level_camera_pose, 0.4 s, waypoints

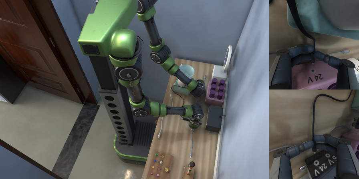R 267 1468 689, 16 86 48, 25 -50 83, 1, tips 0 -10 124, 12 8 130, -12 10 130. L 330 1471 936, 9 96 28, 31 -29 91, 2, tips 0 9 123, 12 -9 130, -12 -11 131. Base. Camera 2318, -8 83 55, 100 10 0
R567867422516586548525450583001t500500500i500500500m500500500 L582868484509596528531471591002t500500500i500500500m500500500 B500500500

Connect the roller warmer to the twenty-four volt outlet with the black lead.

R568868422515587548524450583000t500517488i500484489m500482488 L582868484509596528531471591000t500486491i500516489m500519487
